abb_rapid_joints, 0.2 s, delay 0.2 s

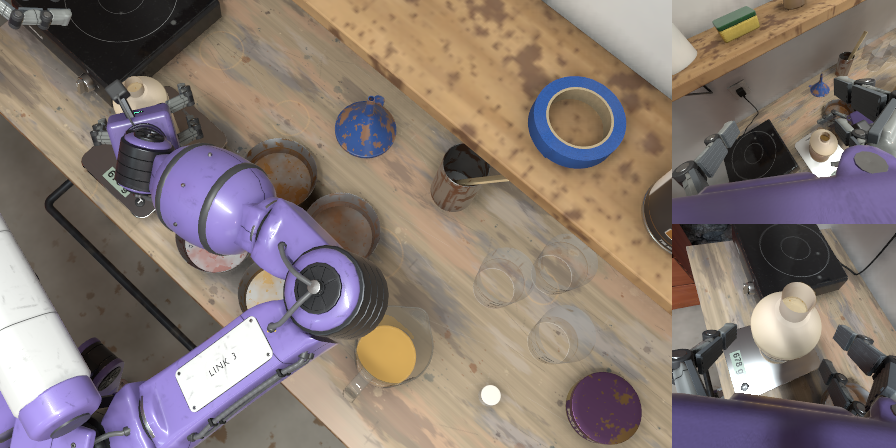R joints 145 52 -97 127 -112 42 65, 486 179 1042, 35 58 -74, 86 -52 0, 122. L joints 56 90 39 119 -81 90 24, 507 287 1311, 77 -36 -53, -42 -91 0, 128. Torso joints 370. Camera 261 -382 2148, 26 18 -95, 68 -73 4
T_ROB_R: MoveAbsJ [145.2,51.5,-96.9,126.8,-111.8,42.0,64.7], vmax, fine, tool0;
T_ROB_R: g_MoveTo 122.2;
T_ROB_L: MoveAbsJ [55.8,90.5,39.3,119.3,-81.5,90.1,24.0], vmax, fine, tool0;
T_ROB_L: g_MoveTo 128.0;
Set_torso [369.5];

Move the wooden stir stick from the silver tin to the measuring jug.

T_ROB_R: MoveAbsJ [151.8,62.5,-90.0,130.8,-93.5,46.5,53.6], vmax, fine, tool0;
T_ROB_R: g_MoveTo 127.8;
T_ROB_L: MoveAbsJ [55.9,90.7,39.1,119.2,-81.4,89.9,24.0], vmax, fine, tool0;
